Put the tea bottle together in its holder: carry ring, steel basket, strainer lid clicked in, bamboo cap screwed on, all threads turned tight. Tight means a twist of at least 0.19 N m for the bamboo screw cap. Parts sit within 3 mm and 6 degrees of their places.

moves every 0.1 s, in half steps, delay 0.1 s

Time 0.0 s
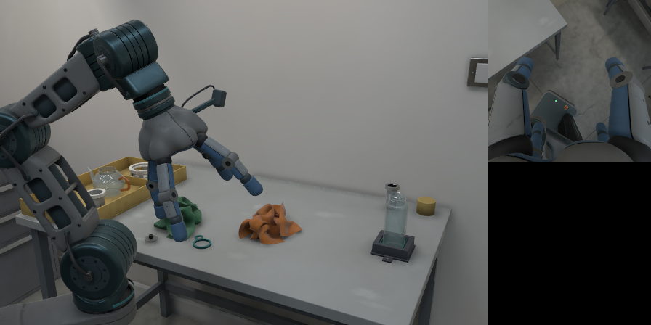C518 R481578433539592501466516407160t500407658i593500658m500593658r407500658e400553449

hold
R500494500
R500482500e500482500
R500466500e500464498
R500452500e500454502
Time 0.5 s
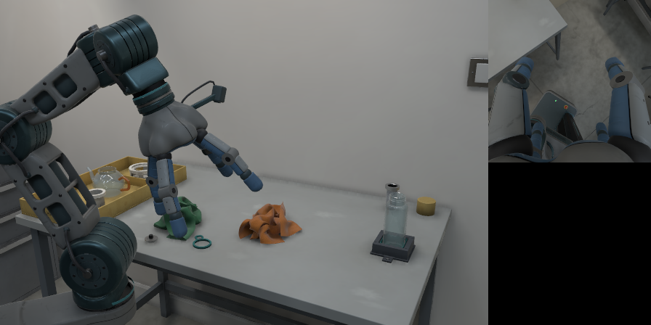C518 R481574433539592501466516407160t500407658i593500658m500593658r407500658e400550449

R500444500e505452513
R500450500e504454509
R500458500e500458500
R500460500e497460497
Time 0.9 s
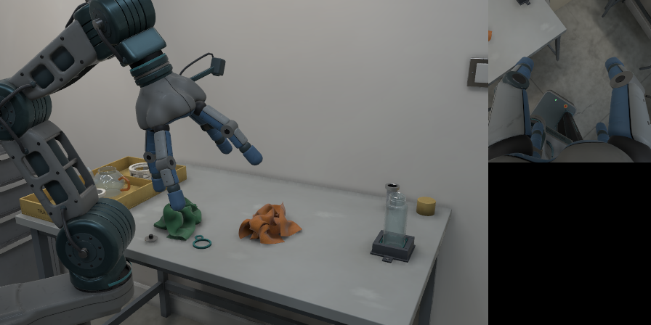C518 R481563433539592501466516407160t500407658i593500658m500593658r407500658e401540450

R500464500e496460493
R500476502e492466485
R500490500
hold
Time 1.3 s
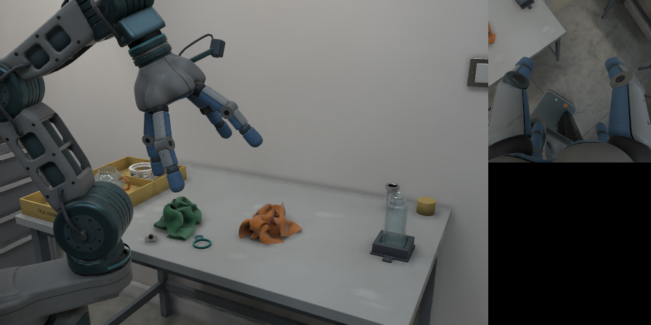C518 R481558433540592501466516407160t500407658i593500658m500593658r407500658e400533448

hold
hold
hold
hold
R502500501498496500500
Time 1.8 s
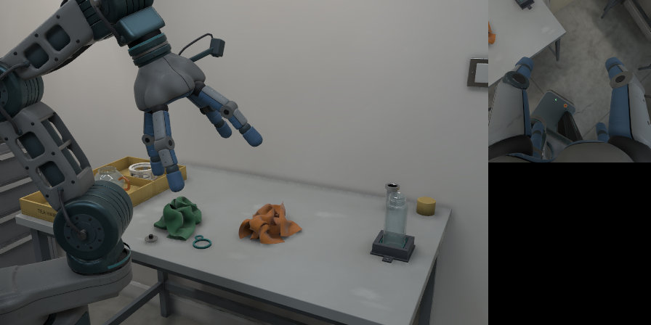C518 R481558433539592501466516407160t500407658i593500658m500593658r407500658e400534448

R509502502494488501500
R519506501488478503500
R528510503484468502500
R535514510480456503500
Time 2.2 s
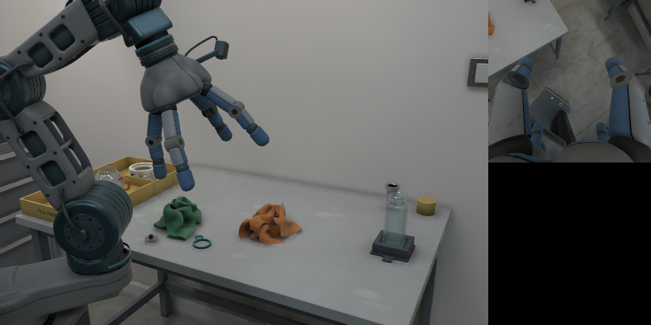C518 R484559433538593500480508402160t500407658i593500658m500593658r407500658e402533447

R542516512474446504500e530488486
R550518518470436503500e536484487
R557524529468426504500e539486484
R563528536464418505500e541488483
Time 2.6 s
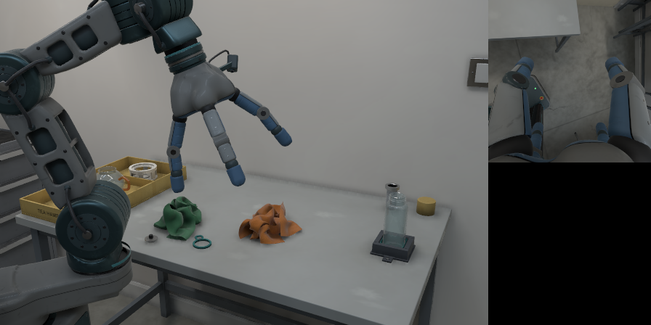C518 R493563436536593497519490402160t500407658i593500658m500593658r407500658e407530445

R567532545462408505500e546488486
R570536559460400504500e549488490
R569542571458392504500e552490495
R567546586457384502500e555492498
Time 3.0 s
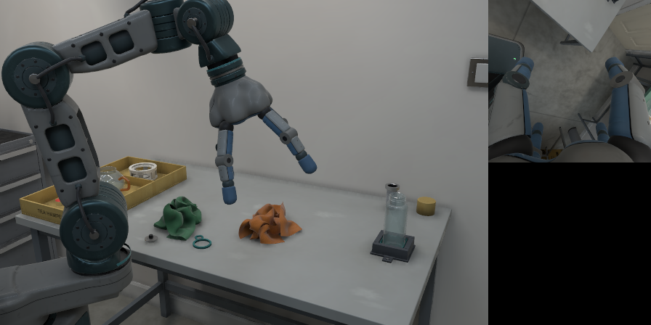C518 R508571446534594494576469443160t500407658i593500658m500593658r407500658e417528443

R563552602455378503500e555494505
R553558614455374501500e555496515
R543564629457370501500e553498522
R529570639457368501500e550502529
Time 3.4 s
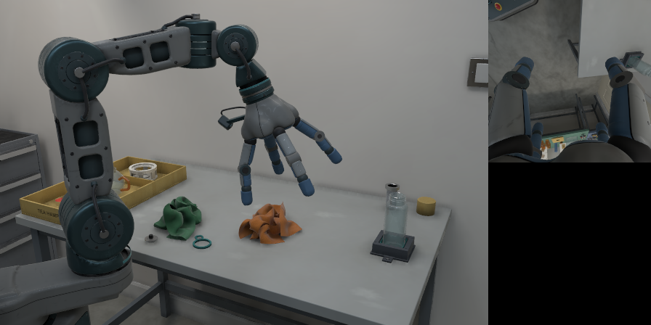C518 R521584472537593496583469547160t500407658i593500658m500593658r407500658e433526447

R514576645458366498500e546506534
R496580649460366496500e541510539
R478582650462368495500e534512545
R459584648464370495500e527514549
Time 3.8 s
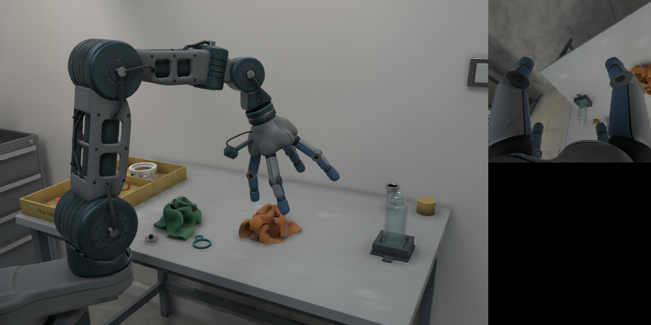C518 R522599499538592502516491598160t500407658i593500658m500593658r407500658e441527454

R443586644467372492500e521516550
R429586635471376491500e515518550
R417584622475382492500e508520549
R410582609477390491500e502520549
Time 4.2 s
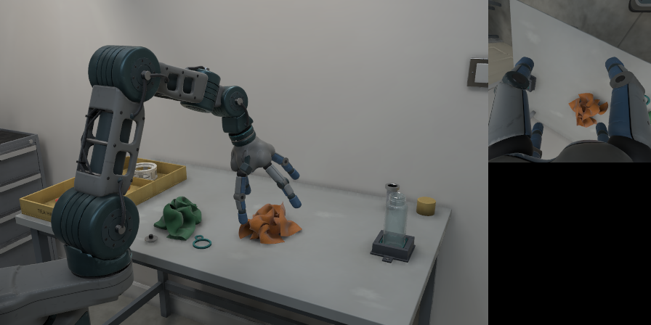C518 R507619532534593515425517564160t500407658i593500658m500593658r407500658e446532468

R404578594479398491500e497522546
R405572580483406490500e494522541
R407566567487414491500
R412558553490424492500
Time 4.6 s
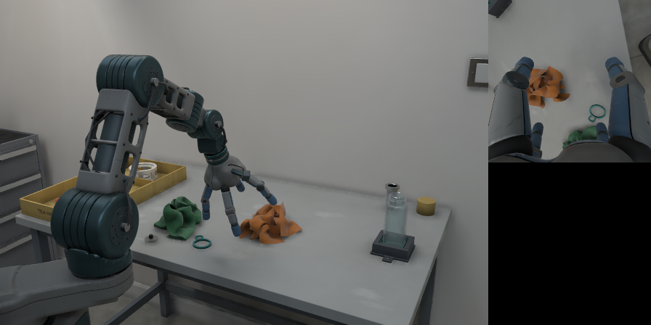C518 R490633548528593523404528505160t500407658i593500658m500593658r407500658e445536476

R418552541492434494500
R430544532493444496500
R444534522495456497500e494516516
R457524517497468497500e495516505
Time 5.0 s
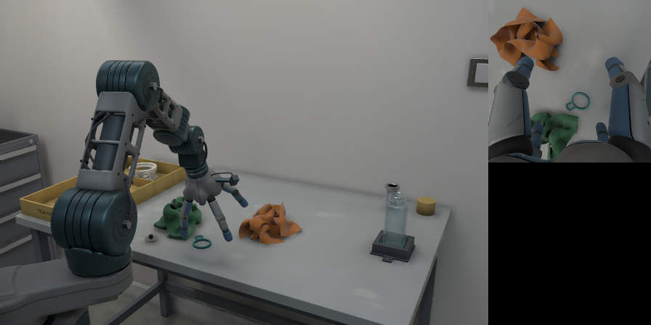C518 R474644556520594528414530459160t500407658i593500658m500593658r407500658e443539483

R473516507500480498500e497508505
R486508503500490500500
hold
hold
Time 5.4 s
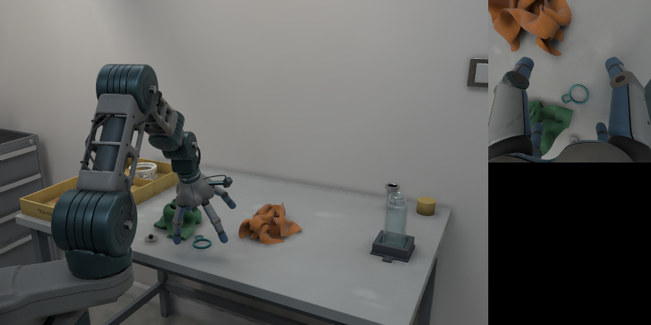C518 R468647558517594529420531448160t500407658i593500658m500593658r407500658e442541484

R500498500500500500500
R500500500
hold
Ri505500498r495500498
Ri514500493r486500493
Ri520500489r480500489
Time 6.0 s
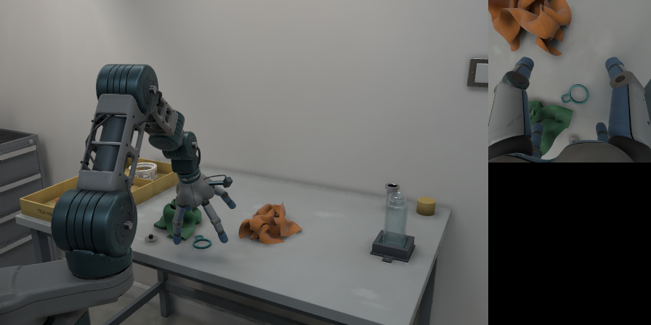C518 R468647558517594529420531448160t500407658i594500657m500593658r406500657e442541484

Ri520500488r480500488
Ri517500488r483500488
Ri513500490r487500490
Ri509500493r491500493
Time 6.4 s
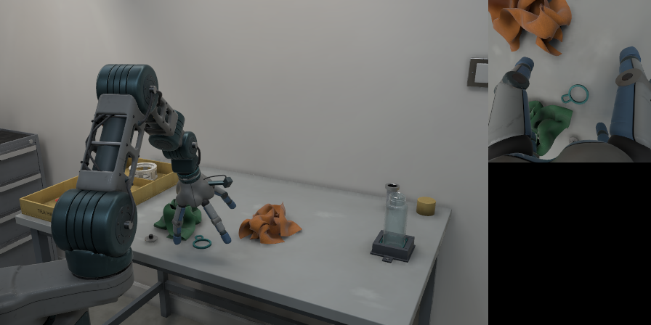C518 R468647558517594529420531448160t500407658i615500645m500593658r385500645e442541484

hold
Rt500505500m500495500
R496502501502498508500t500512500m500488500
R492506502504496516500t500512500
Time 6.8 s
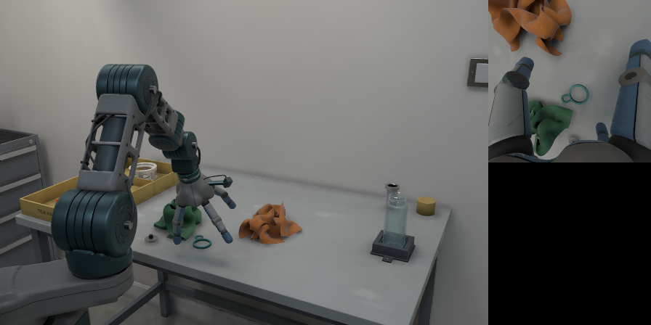C518 R468647558517594530420531448160t500409658i624500638m500591658r376500638e442541484

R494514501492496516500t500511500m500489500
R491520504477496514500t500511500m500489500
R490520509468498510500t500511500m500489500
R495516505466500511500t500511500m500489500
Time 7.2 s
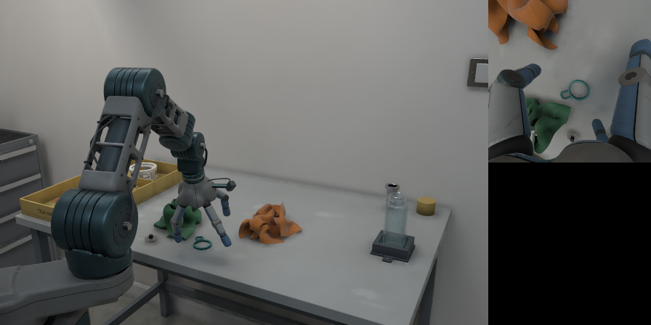C518 R466650558507597524419519444137t500423658i624500638m500579658r376500638e445544488

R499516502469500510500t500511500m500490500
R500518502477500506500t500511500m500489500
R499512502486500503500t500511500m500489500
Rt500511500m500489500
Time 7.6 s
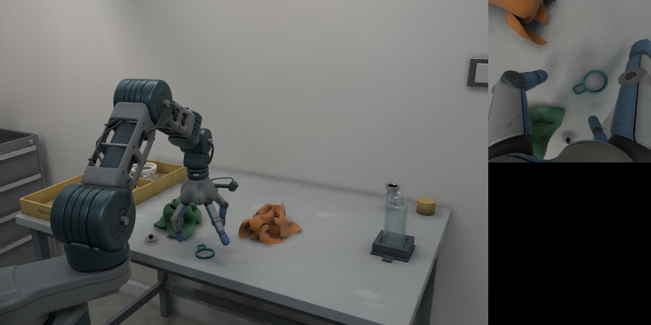C518 R465654559500600501419500442107t500439658i624500638m500564658r376500638e446552500

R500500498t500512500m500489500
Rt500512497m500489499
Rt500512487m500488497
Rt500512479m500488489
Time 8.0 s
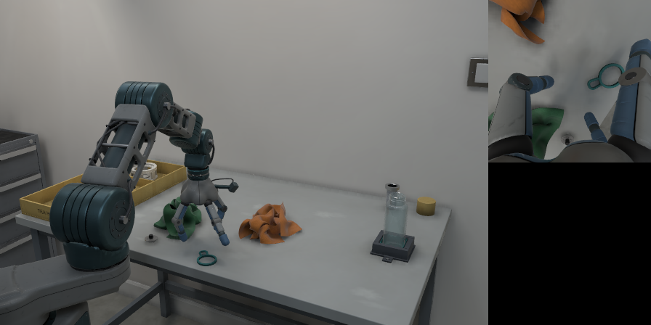C518 R465654559500600500419500442079t500453656i624500638m500552658r376500638e446552500

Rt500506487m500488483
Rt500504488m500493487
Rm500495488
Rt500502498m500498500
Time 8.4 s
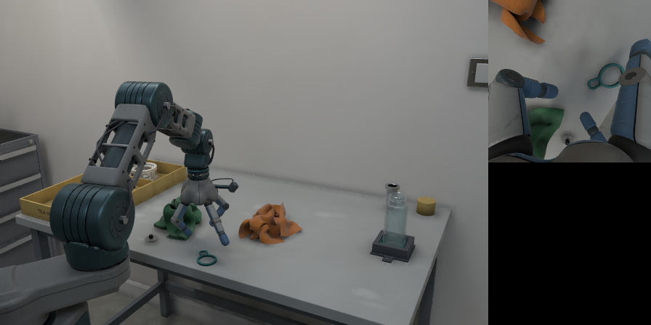C518 R465654559500600500419500442058t500462639i624500638m500539644r376500638e446552500

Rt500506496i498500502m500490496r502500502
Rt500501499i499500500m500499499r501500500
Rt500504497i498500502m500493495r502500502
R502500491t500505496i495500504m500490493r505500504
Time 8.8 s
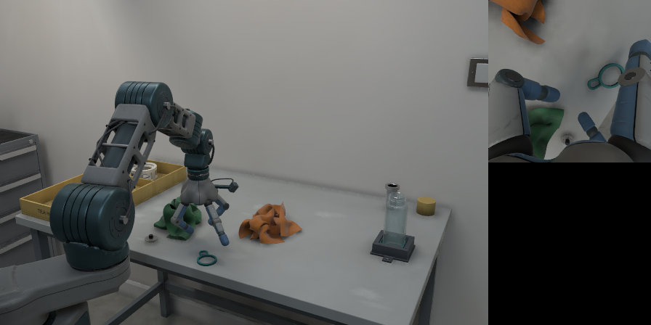C518 R465654559500600500419500442048t500467634i623500639m500533639r377500639e446552500

R509500469t500497501i499500500m500503496r501500500
R514502441i502500498r498500498
R520504415
R520510408
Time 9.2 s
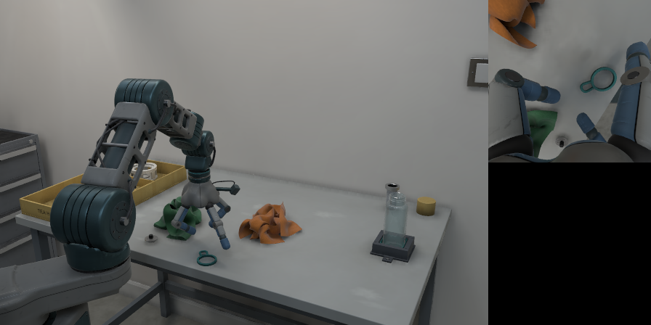C518 R467654552500600500419500442047t500466634i621500640m500532635r379500640e447549496

R517518421
R512526448
R506532476
R500536494
